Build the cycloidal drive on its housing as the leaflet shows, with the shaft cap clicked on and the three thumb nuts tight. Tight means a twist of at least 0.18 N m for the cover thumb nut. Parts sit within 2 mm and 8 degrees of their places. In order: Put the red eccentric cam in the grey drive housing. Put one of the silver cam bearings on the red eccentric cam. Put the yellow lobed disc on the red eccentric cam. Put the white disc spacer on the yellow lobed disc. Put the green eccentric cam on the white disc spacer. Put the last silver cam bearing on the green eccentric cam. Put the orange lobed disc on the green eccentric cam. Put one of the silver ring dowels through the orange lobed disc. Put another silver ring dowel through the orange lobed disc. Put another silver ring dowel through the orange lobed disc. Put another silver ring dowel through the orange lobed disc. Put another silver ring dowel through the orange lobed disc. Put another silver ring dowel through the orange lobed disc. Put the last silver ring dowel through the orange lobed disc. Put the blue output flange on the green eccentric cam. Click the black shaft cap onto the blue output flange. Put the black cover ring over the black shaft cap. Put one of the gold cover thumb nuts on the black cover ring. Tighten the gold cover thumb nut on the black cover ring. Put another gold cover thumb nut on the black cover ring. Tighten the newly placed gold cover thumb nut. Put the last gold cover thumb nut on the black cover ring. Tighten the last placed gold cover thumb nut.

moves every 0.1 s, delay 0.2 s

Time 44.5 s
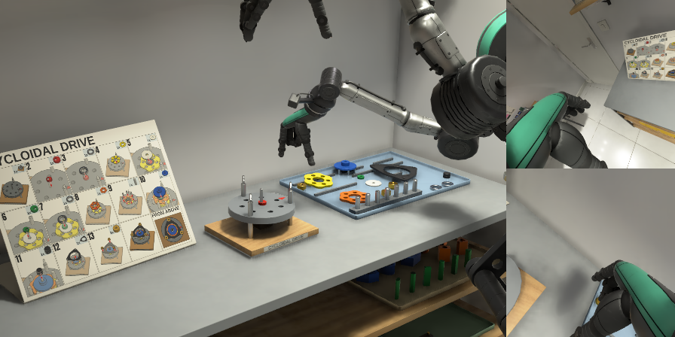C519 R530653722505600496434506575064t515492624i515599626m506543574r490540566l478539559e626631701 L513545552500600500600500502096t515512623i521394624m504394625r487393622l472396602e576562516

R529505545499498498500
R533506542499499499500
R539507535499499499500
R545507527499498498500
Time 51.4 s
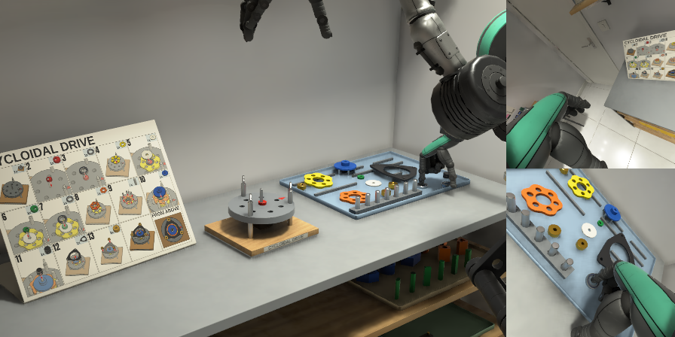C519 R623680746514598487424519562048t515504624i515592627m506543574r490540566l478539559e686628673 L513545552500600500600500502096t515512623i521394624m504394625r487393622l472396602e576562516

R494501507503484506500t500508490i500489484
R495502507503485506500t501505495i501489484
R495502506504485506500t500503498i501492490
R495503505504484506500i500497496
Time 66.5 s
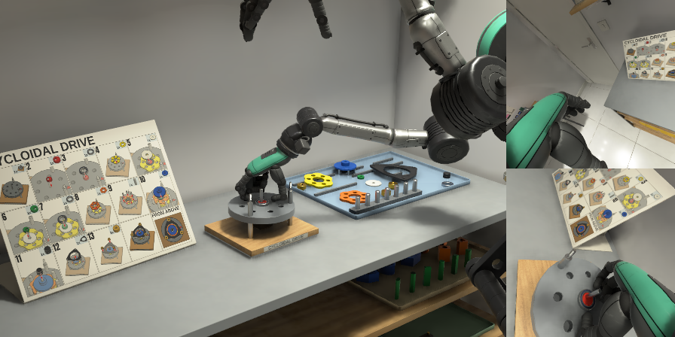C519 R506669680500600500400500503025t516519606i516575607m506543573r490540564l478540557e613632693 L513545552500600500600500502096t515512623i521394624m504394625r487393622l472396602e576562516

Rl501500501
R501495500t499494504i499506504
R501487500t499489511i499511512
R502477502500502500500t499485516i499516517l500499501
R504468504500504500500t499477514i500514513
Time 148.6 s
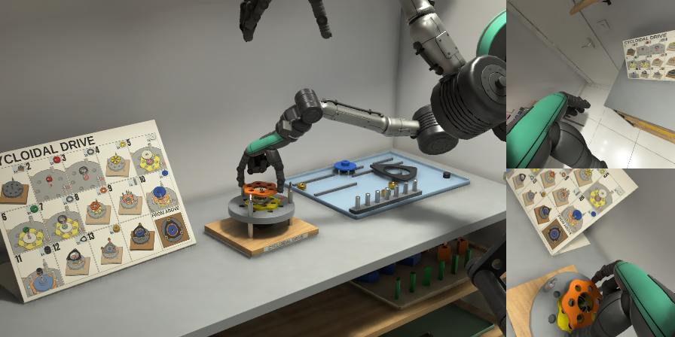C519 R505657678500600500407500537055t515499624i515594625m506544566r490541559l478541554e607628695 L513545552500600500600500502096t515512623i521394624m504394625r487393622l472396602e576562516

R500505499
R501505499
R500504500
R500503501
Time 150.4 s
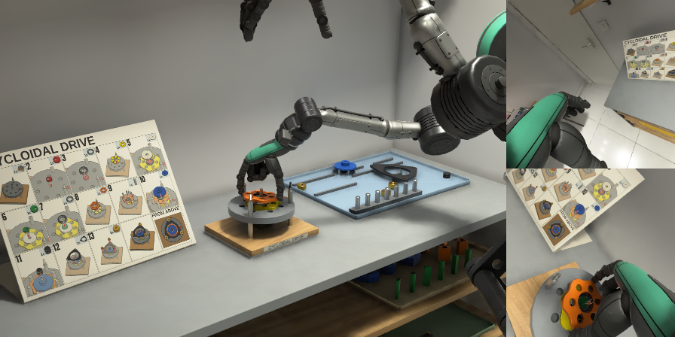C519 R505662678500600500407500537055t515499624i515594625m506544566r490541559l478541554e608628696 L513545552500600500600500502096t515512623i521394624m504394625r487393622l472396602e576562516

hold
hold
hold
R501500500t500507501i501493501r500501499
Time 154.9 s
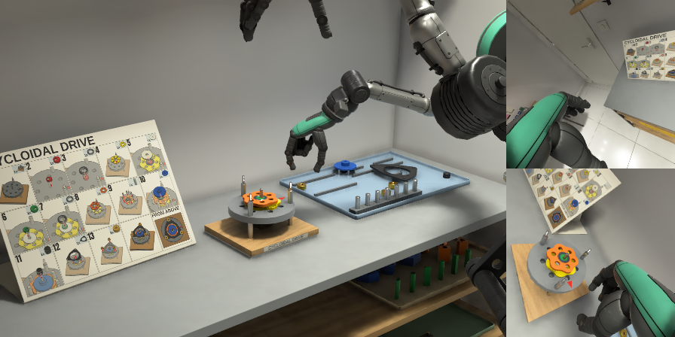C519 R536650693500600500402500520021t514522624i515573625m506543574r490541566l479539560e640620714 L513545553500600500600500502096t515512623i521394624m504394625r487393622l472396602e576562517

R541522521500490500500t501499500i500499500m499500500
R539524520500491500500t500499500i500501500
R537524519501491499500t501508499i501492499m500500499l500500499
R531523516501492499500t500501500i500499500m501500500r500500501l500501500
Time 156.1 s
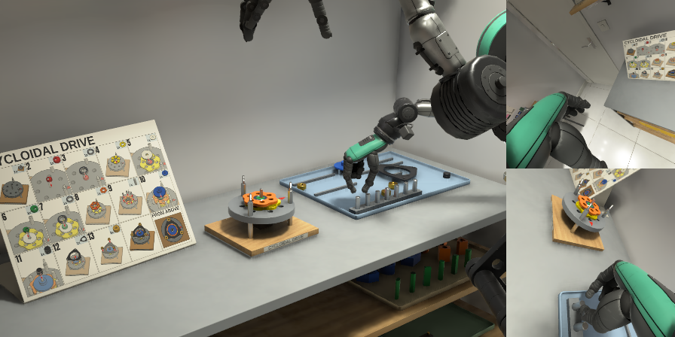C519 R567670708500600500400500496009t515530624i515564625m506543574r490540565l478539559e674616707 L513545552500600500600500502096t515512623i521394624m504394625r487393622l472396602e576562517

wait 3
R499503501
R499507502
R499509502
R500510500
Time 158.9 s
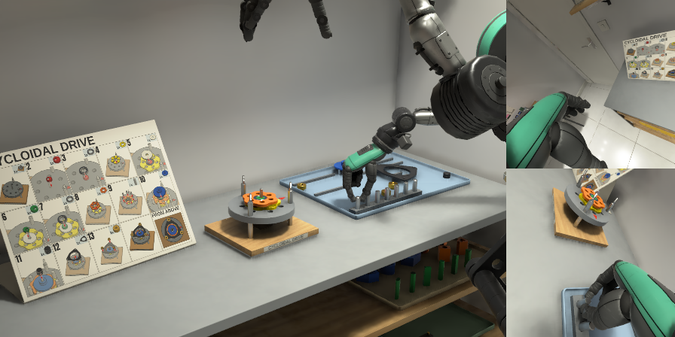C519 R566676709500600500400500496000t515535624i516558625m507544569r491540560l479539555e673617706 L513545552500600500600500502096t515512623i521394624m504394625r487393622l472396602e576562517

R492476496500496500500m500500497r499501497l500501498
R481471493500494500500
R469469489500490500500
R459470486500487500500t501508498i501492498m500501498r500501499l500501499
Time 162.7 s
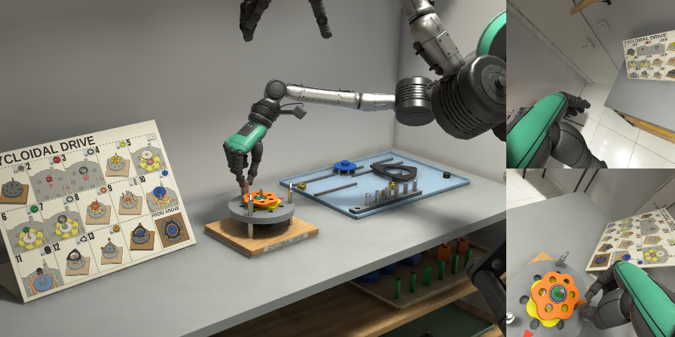C519 R497657685500600500426500433001t515536624i516558626m507545563r490542556l478542551e595612702 L513545552500600500600500502096t515512623i521394624m504394625r487393622l472396602e576562516

R499502501
R499501501
R499502500
R500503500
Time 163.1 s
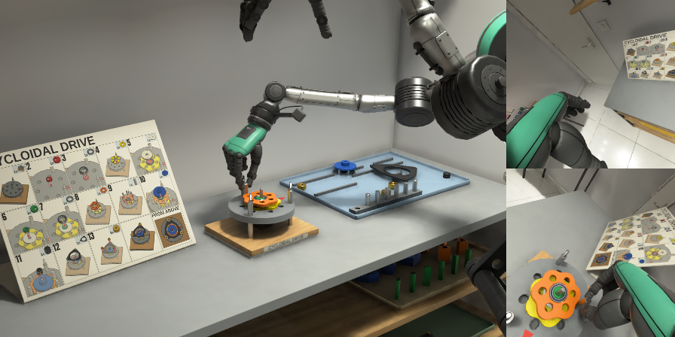C519 R496659685500600500426500433001t515536624i516558626m507545563r490542556l478542551e595612701 L513545552500600500600500502096t515512623i521394624m504394625r487393622l472396602e576562516

R501503500
R501502500
R501501500
R500502500
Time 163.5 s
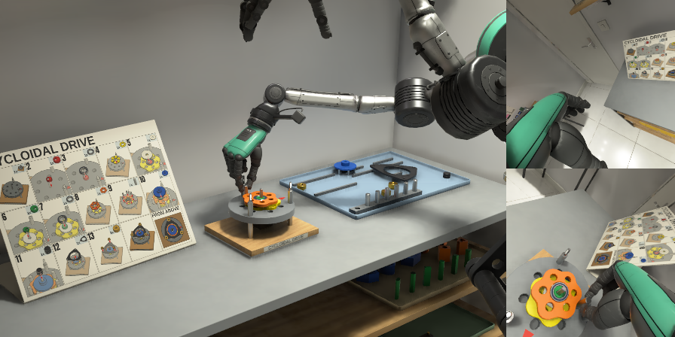C519 R496660685500600500426500433001t515536624i516558626m507545563r490542556l478542551e595613701 L513545552500600500600500502096t515512623i521394624m504394625r487393622l472396602e576562516

R500502500
R500502500
hold
hold
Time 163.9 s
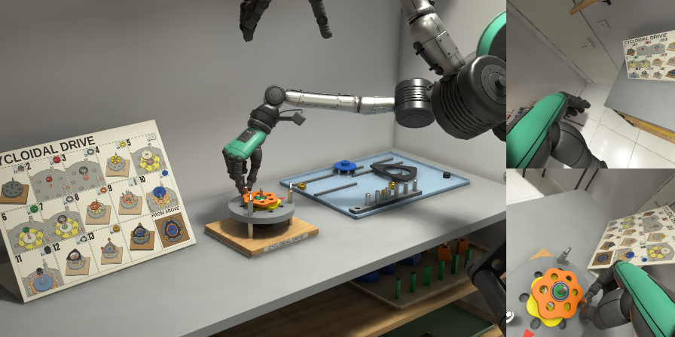C519 R496661685500600500426500433001t515536624i516558626m507545563r490542556l478542551e595613701 L513545552500600500600500502096t515512623i521394624m504394625r487393622l472396602e576562516

Rt501507498r500501500
Rt500503499i500497499
Rt500499500i500501500r500499500
Rt500499500r500499500
Rt500498500i500502500
Rt500498500i500502500
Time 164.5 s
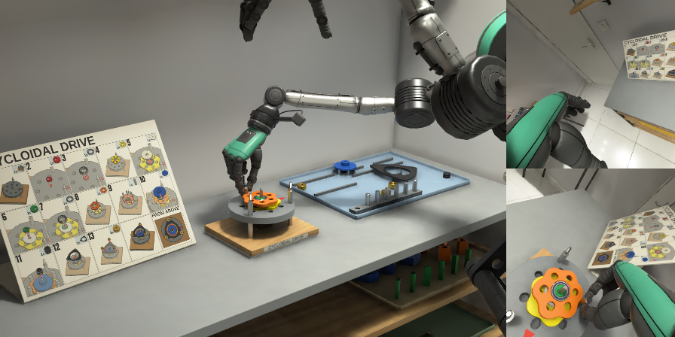C519 R496661685500600500426500433003t515534624i516559626m507545563r490542556l478542551e595613701 L513545552500600500600500502096t515512623i521394624m504394625r487393622l472396602e576562516

Rt500497500i499504500
Rm500500502r500499502l500499501
Rt500498500l500499503
Rm500499507r500499506l501498506
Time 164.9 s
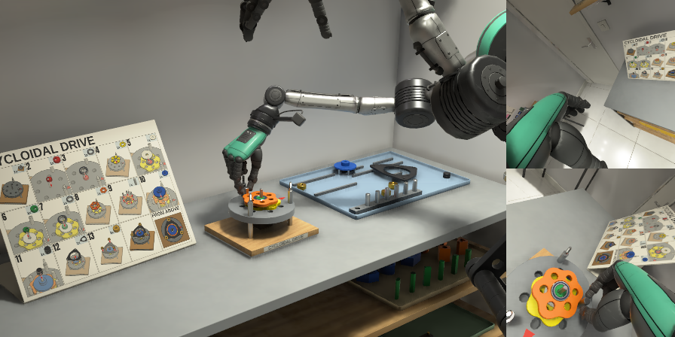C519 R496661685500600500426500433007t515532624i515563626m507545563r490542556l478542551e595613701 L513545552500600500600500502096t515512623i521394624m504394625r487393622l472396602e576562516

Rm500499504l500499504
Rm500497505
Rm499499504r500500502l500500502
Rr500500502
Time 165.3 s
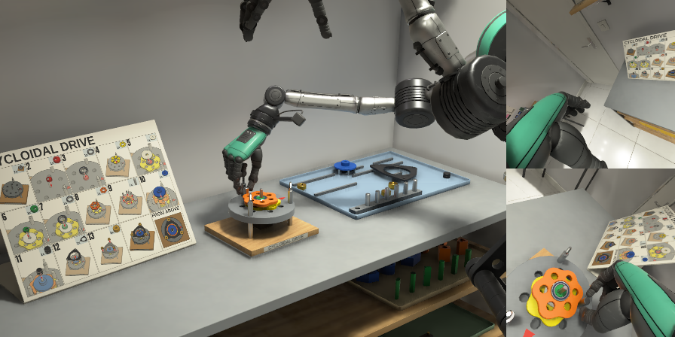C519 R496661685500600500426500433008t515531624i515564626m507543569r490541562l478540556e595613701 L513545552500600500600500502096t515512623i521394624m504394625r487393622l472396602e576562516

hold
Rt500499500m500501502r500500502l500500502
R502495500t500497500i500502500r500500502
R505488501
R514485505500501500500m500501501l501499501
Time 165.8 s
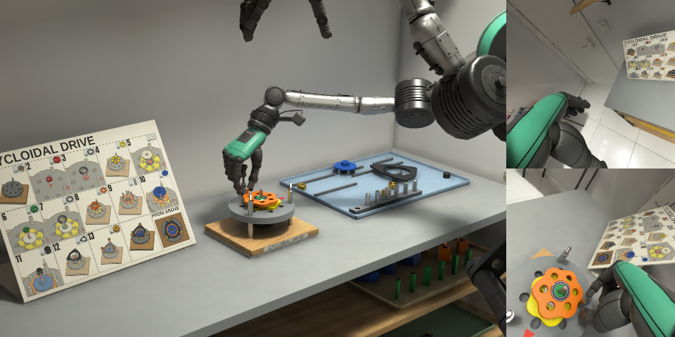C519 R496661685500600500426500433008t515530624i515564626m506543573r490540564l478540558e595613701 L513545552500600500600500502096t515512623i521394624m504394625r487393622l472396602e576562516

R524486509500503500500r500500501
R535488513500507500500
R543490516499510500500
R547493517499512499500
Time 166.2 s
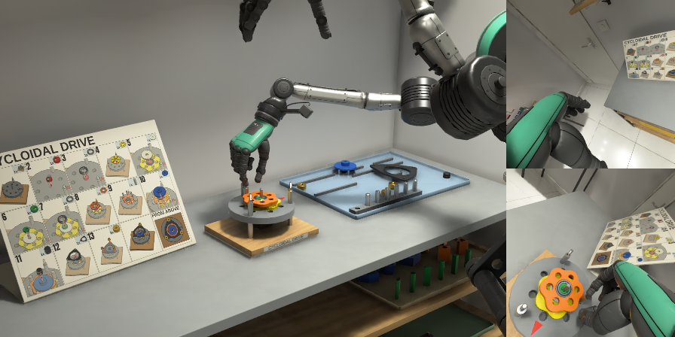C519 R503655688500600500424500435012t515528624i515566626m506544574r490540566l479539559e606613709 L513545552500600500600500502096t515512623i521394624m504394625r487393622l472396602e576562516

R549495518500513499500
R546497516500512499500e551467531
R541500512499511499500e544469522
R537503510499510499500e541493507
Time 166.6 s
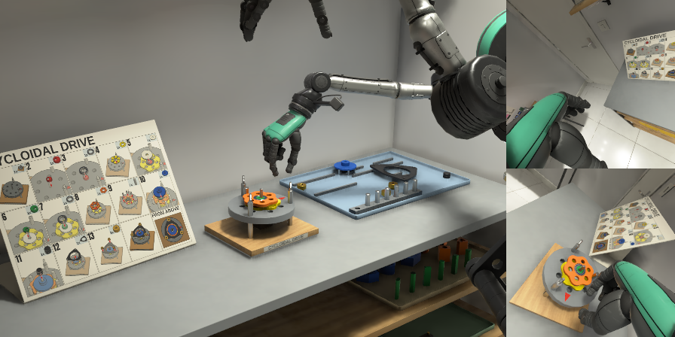C519 R524652696499600501413500450012t515528624i515566626m506544574r490540566l479539560e629605723 L513545553500600500600500502096t515512623i521394624m504394625r487393622l472396602e576562517

R540507514499511500500e547517493
R546512518500512500500e553525485
R548515520500513499500
R548517520500514499500
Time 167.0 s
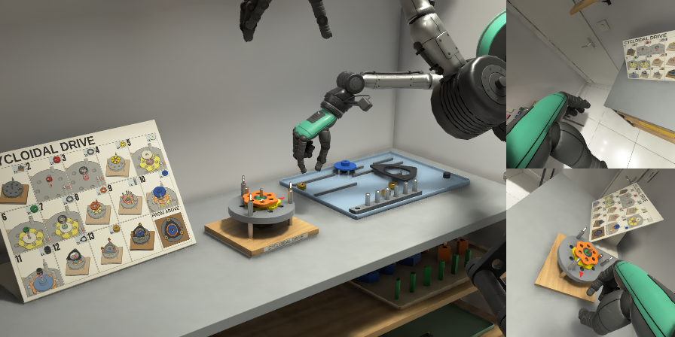C519 R541654701499600499406499465012t515528624i515566626m506544574r490540566l479539560e649608722 L513545552500600500600500502096t515512623i521394624m504394625r487393622l472396602e576562516

R546519519500514499500
R543521518500513499500
R538520516500512499500
R531518513501510499500
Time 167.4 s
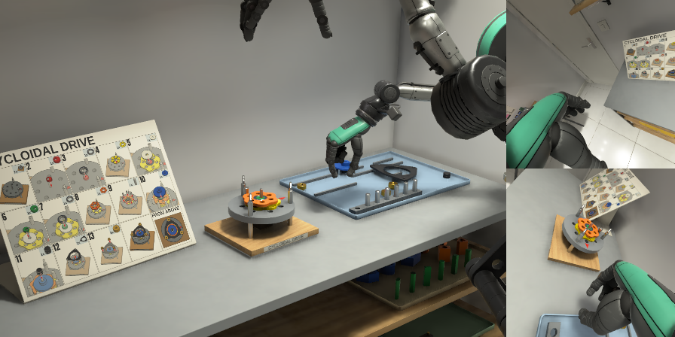C519 R561661709499600499401499484012t515528624i515566626m506544574r490540566l479539560e670614711 L513544552500600500600500502096t515512623i521394624m504394625r487393622l472396602e576562517

R522516509501506499500
R513514505
R507509502
R502503501
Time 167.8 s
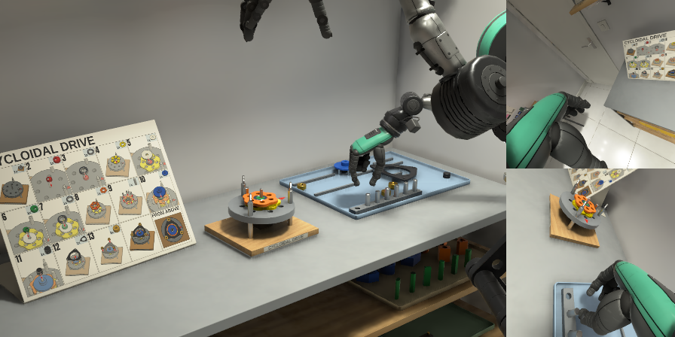C519 R572669713500600500400500496012t515528624i515566626m506544574r490540566l479539560e679615703 L513545552500600500600500502096t515512623i521394624m504394625r487393622l472396602e576562517

hold
hold
hold
R500504500
R500507500
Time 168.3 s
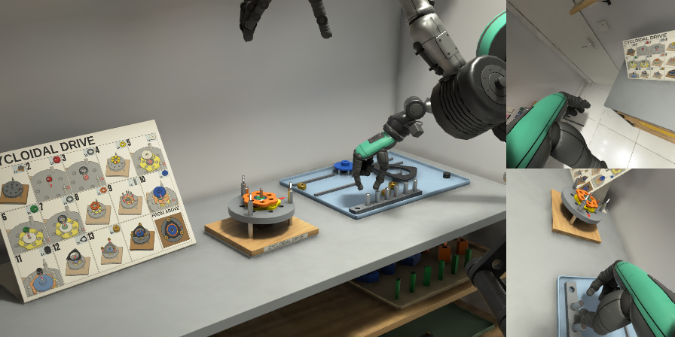C519 R573670714500600500400500496012t515528624i515566626m506544574r490540566l479539560e680615703 L513545552500600500600500502096t515512623i521394624m504394625r487393622l472396602e576562517

R500509500
R500509500
R500510500
R500509500
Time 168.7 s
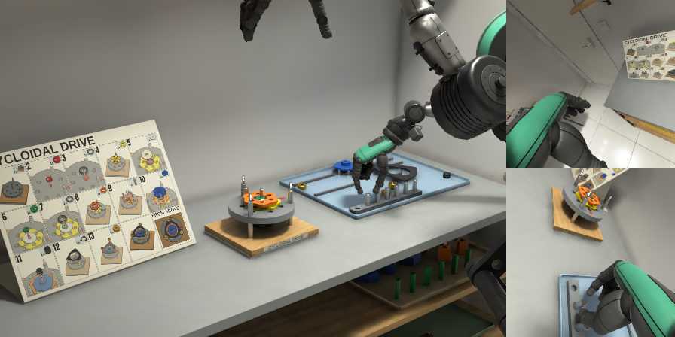C519 R573674714500600500400500496012t515528624i515566626m506544574r490540566l479539560e679616703 L513545552500600500600500502096t515512623i521394624m504394625r487393622l472396602e576562517

R500505500
hold
R500500500
hold
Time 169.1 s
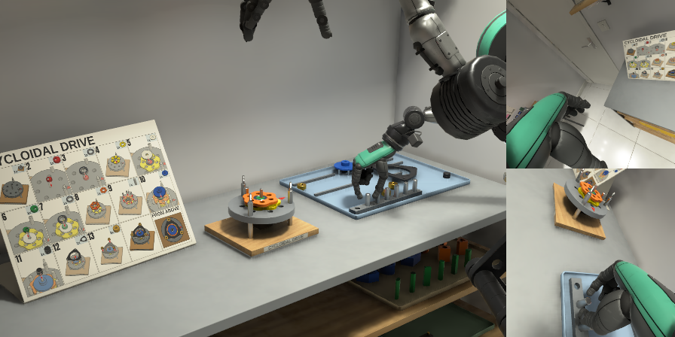C519 R573676714500600500400500496012t515528624i515566626m506544574r490540566l479539560e679616702 L513545552500600500600500502096t515512623i521394624m504394625r487393622l472396602e576562517

Rt500503500i500496500
Rt500505500i500493500
hold
Rt500505500i501493500
Rt500504500i501493500
Rt500504500i501493500
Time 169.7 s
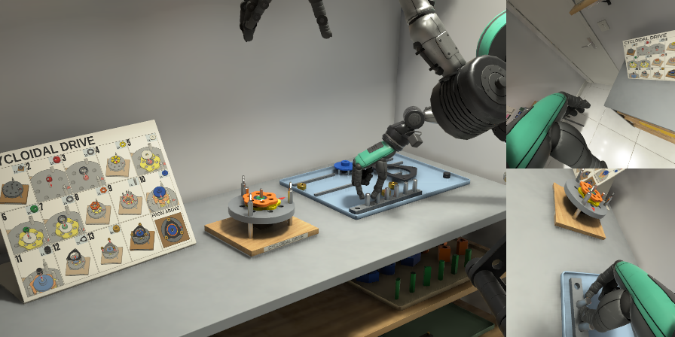C519 R573676714500600500400500496004t515533624i516559626m506544574r490540566l479539560e679616702 L513545552500600500600500502096t515512623i521394624m504394625r487393622l472396602e576562517

Rt500502499i500496498
Rt501506498i501492497m500500499r500500498l500500499
Rt501509497i502491496m500500497r500500497l500500497
Rt501510497l501500497
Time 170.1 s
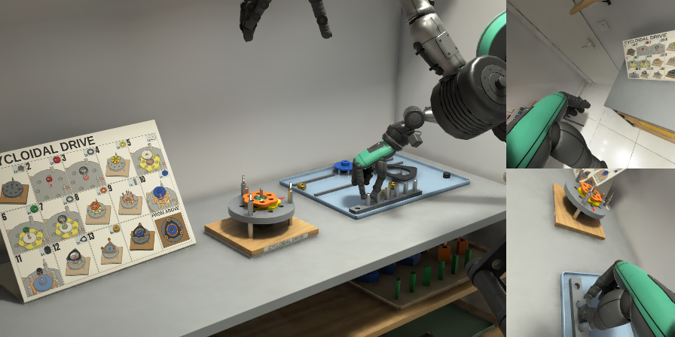C519 R573676714500600500400500496002t515533625i516556626m506544574r490540566l479539559e679616702 L513545552500600500600500502096t515512623i521394624m504394625r487393622l472396602e576562517

Rt501510497i502491497m500500497r500500497
Rm500500497r500500497l501501497
Ri501490497m500500497
R500498500m500500497r499500497
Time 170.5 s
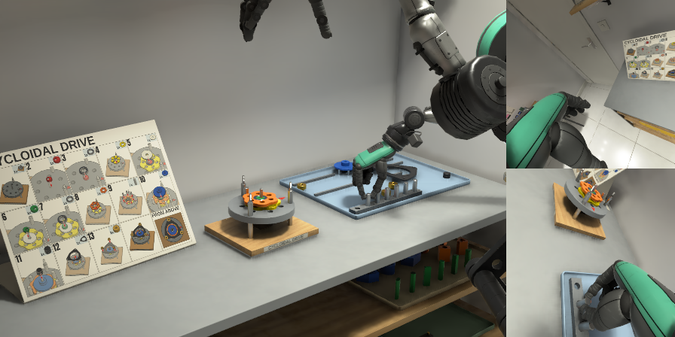C519 R573676714500600500400500496001t515534624i517556626m506544570r491540562l479539556e679617702 L513545552500600500600500502096t515512623i521394624m504394625r487393622l472396602e576562517

R500492500m500500497r499500497l500500498
R499484499
R492476497t501509498m500500497r500501497l500500498
R483472495
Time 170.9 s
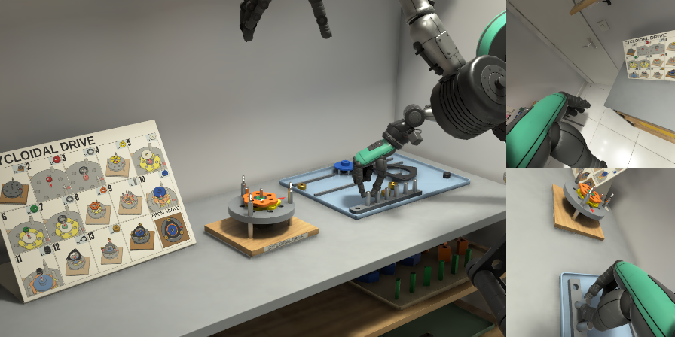C519 R573673714500600500400500496001t515534624i516556626m506544567r490540559l479540553e679616703 L513545553500600500600500502096t515512623i521394624m504394625r487393622l472396602e576562517

R471471491e475498519
R461472489m500501498r500501499l500501499
R455472487
R454474486
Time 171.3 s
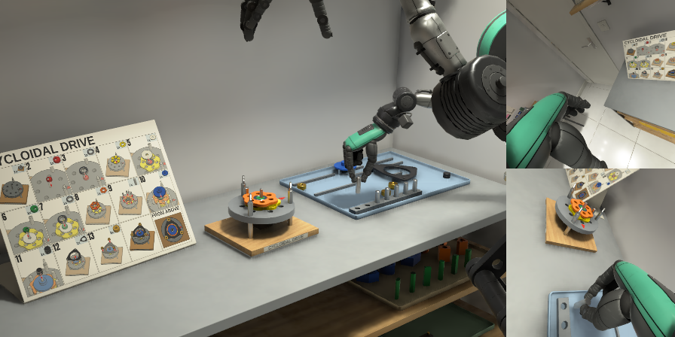C519 R562661710500600500400500496001t515534625i516556626m506544564r490541557l479540552e669615710 L513544552500600500600500502096t515512623i521394624m504394625r487393622l472396602e576562516

R454475484499500500500m500500499r499502499l500501499
R454476482
R454478478
R455481475
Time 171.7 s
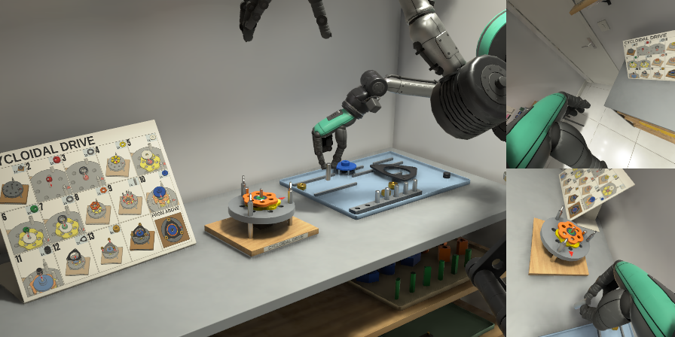C519 R542651704501600500400501496002t515534625i516556626m506545563r490543556l478542551e648611720 L513545552500600500600500502096t515512623i521394624m504394625r487393622l472396602e576562516

R457486472
R459490469e452511487
R460493464
R461496459500500501500
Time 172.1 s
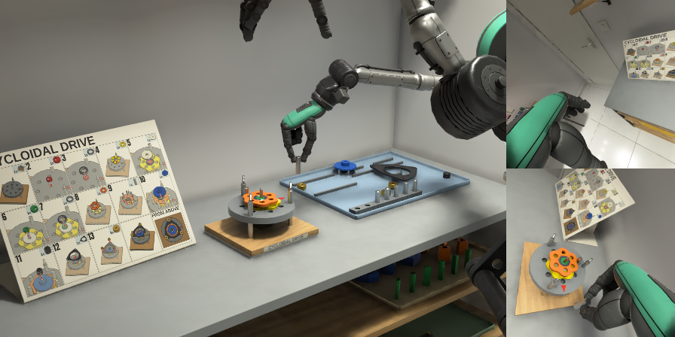C519 R523645693501600500400501496001t515534625i516556626m506545563r489543556l478542550e626608721 L513545553500600500600500502096t515512623i521394624m504394625r487393622l472396602e576562516

R463501457
R465505458
R471511464
R478517472
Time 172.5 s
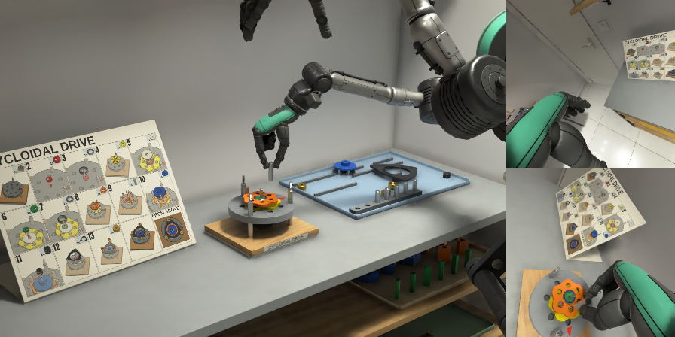C519 R507645676501600500400501496001t515534625i516556626m506545563r489543556l478542550e607616708 L513545552500600500600500502096t515512623i521394624m504394625r487393622l472396602e576562516

R487520483
R495519491
R499512496499500501500
hold
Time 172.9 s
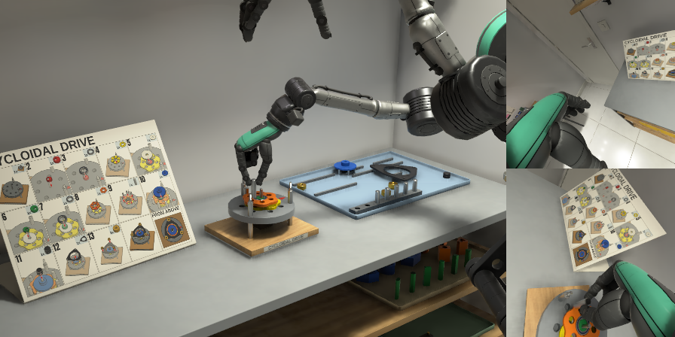C519 R500652668501600500400501496001t515534625i516556626m506545563r489543556l478542550e602619701 L513545552500600500600500502096t515512623i521394624m504394625r487393622l472396602e576562516

hold
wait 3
R500501500
R500502500
R500503499
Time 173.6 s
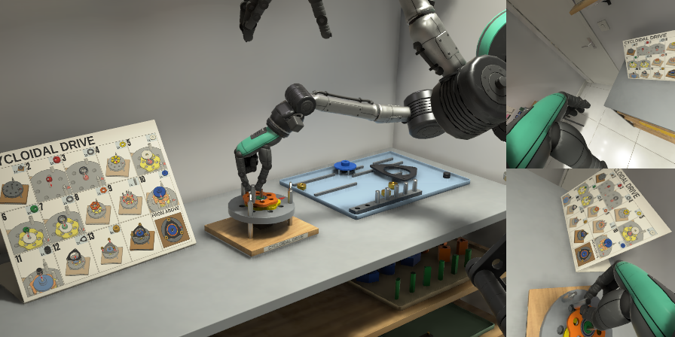C519 R500653668500600500400500496001t515534625i516556626m506545563r489543556l478542550e602620701 L513545552500600500600500502096t515512623i521394624m504394625r487393622l472396602e576562516

R501503499
R501503499
R501504500
R500505500
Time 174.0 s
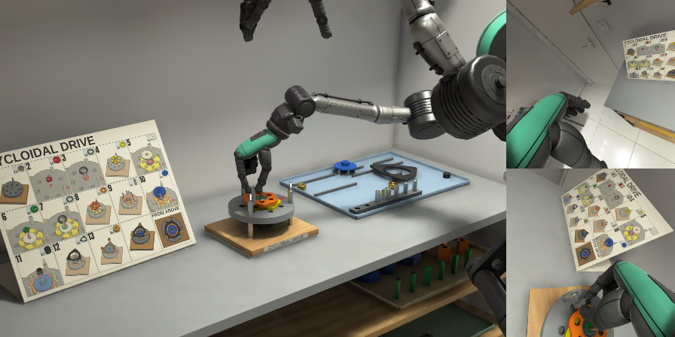C519 R500655668500600500400500496001t515534625i516556626m506545563r489543556l478542550e602620700 L513545552500600500600500502096t515512623i521394624m504394625r487393622l472396602e576562516

R500505499
R500505499
R501505500
R500504501
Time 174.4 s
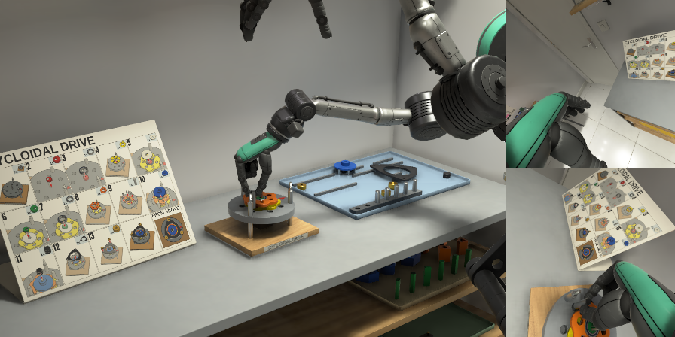C519 R500657667500600500400500496001t515534625i516556626m506545563r489543556l478542550e603621700 L513545552500600500600500502096t515512623i521394624m504394625r487393622l472396602e576562516

R500502501
R499502501
R499502501
R500502500
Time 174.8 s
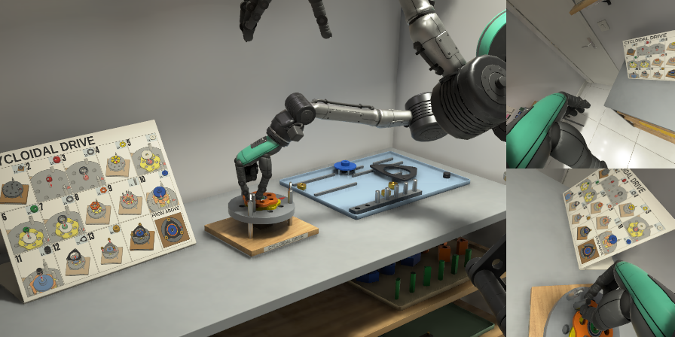C519 R500658667500600500400500496001t515534625i516556626m506545563r489543556l478542550e603621700 L513545552500600500600500502096t515512623i521394624m504394625r487393622l472396602e576562516

R500502500
R501502500
R501502499
R500502500
